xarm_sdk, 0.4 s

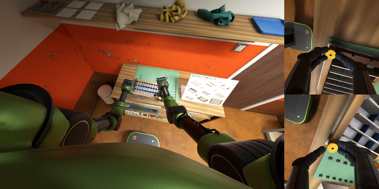R 551 -97 884, 8 4 -100, 86 50 9, 31, tips 0 -25 145, 12 23 146, -12 23 147. L 575 214 882, -8 -1 -100, 99 10 -8, 15, tips 0 17 145, 12 -15 147, -12 -16 146. Base. Camera 98 13 1789, 45 8 -89, 18 -98 0
right.set_servo_cartesian([551.0, -96.8, 884.0, 175.1, 0.3, 120.0])
right.set_gripper_position(209)
right.move_thumb(0.0, -24.7, 145.3)
right.move_index(11.5, 23.5, 146.1)
right.move_middle(-11.5, 23.4, 146.8)
left.set_servo_cartesian([575.1, 213.5, 882.4, -175.2, 0.3, 95.9])
left.set_gripper_position(104)
left.move_thumb(0.0, 16.8, 144.5)
left.move_index(11.5, -15.1, 146.6)
left.move_middle(-11.5, -16.2, 145.8)
base.move(0.0, 0.0, 0.0)

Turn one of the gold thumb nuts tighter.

right.set_servo_cartesian([551.0, -95.4, 884.1, 175.1, 0.3, 111.7])
right.set_gripper_position(133)
right.move_thumb(0.0, -18.7, 145.4)
right.move_index(11.5, 19.4, 147.1)
right.move_middle(-11.5, 16.3, 146.8)
left.set_servo_cartesian([574.4, 212.5, 886.6, -175.1, 0.8, 109.2])
left.set_gripper_position(103)
left.move_thumb(0.0, 18.0, 144.6)
left.move_index(11.5, -16.3, 146.6)
left.move_middle(-11.5, -17.4, 146.0)
base.move(0.0, -0.1, 0.0)
